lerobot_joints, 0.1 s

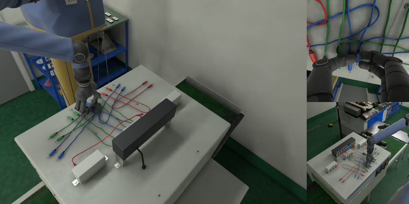R joints 110 51 -126 122 -67 0 -125, 625 -317 14, 0 0 -100, 21 -98 0, 5, tips 0 -15 160, 15 12 160, -15 12 159. Torso joints 933. Base. Camera 1302 -660 887, -41 54 -74, 73 68 9
{"j1.pos": 109.9, "j2.pos": 51.5, "j3.pos": -125.8, "j4.pos": 122.0, "j5.pos": -66.8, "j6.pos": -0.3, "j7.pos": -125.4, "grip.pos": 3, "thumb_x.pos": 0.0, "thumb_y.pos": -15.2, "thumb_z.pos": 159.7, "index_x.pos": 15.2, "index_y.pos": 12.4, "index_z.pos": 160.3, "middle_x.pos": -15.2, "middle_y.pos": 12.3, "middle_z.pos": 159.3, "t1.pos": 932.9, "forward.pos": 0.0, "left.pos": 0.0, "turn_left.pos": 0.0}

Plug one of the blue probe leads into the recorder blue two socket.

{"j1.pos": 111.4, "j2.pos": 52.5, "j3.pos": -125.2, "j4.pos": 123.0, "j5.pos": -68.1, "j6.pos": 0.8, "j7.pos": -125.3, "grip.pos": 9, "thumb_x.pos": 0.0, "thumb_y.pos": -20.2, "thumb_z.pos": 159.7, "index_x.pos": 15.2, "index_y.pos": 16.4, "index_z.pos": 160.3, "middle_x.pos": -15.2, "middle_y.pos": 17.3, "middle_z.pos": 159.3, "t1.pos": 933.0, "forward.pos": 0.1, "left.pos": 0.0, "turn_left.pos": 0.0}
